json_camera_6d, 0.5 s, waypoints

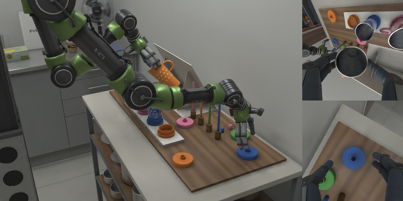R 376 148 1312, 29 91 29, -51 40 -76, 95, tips 0 -57 145, 12 55 147, -12 55 147. L 14 -150 1488, 59 80 8, -20 5 98, 63, tips 0 39 145, 12 -42 147, -12 -41 146. Base. Camera 1698, -4 -90 -43
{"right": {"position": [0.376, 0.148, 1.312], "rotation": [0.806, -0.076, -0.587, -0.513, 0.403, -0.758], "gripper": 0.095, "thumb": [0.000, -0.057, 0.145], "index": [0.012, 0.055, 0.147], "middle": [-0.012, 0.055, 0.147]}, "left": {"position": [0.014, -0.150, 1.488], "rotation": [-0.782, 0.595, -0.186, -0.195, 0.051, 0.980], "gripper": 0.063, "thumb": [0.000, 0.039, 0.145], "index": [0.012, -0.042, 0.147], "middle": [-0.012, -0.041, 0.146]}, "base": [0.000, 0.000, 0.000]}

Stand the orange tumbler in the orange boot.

{"right": {"position": [0.377, 0.163, 1.317], "rotation": [0.808, -0.069, -0.586, -0.519, 0.389, -0.761], "gripper": 0.095, "thumb": [0.000, -0.056, 0.145], "index": [0.012, 0.055, 0.146], "middle": [-0.012, 0.055, 0.147]}, "left": {"position": [0.046, -0.090, 1.416], "rotation": [-0.922, -0.014, 0.386, 0.370, -0.323, 0.871], "gripper": 0.048, "thumb": [0.000, 0.016, 0.140], "index": [0.012, -0.022, 0.144], "middle": [-0.012, -0.021, 0.144]}, "base": [0.000, 0.000, 0.000]}
